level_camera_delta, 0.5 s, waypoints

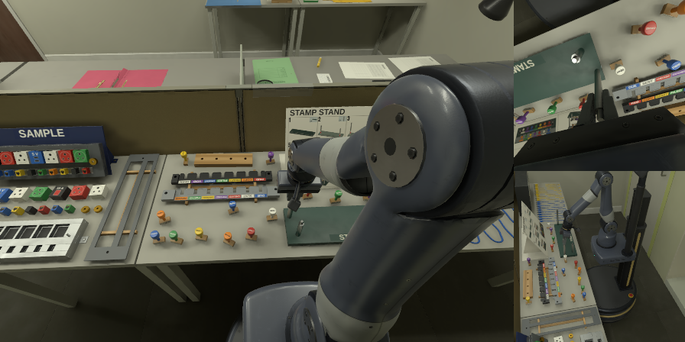R 110 576 384, 0 98 18, -100 0 -1, 15. Head -3 50. Camera 717, 0 77 64, 100 0 0

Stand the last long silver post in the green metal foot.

R501500499500500500523 E499500
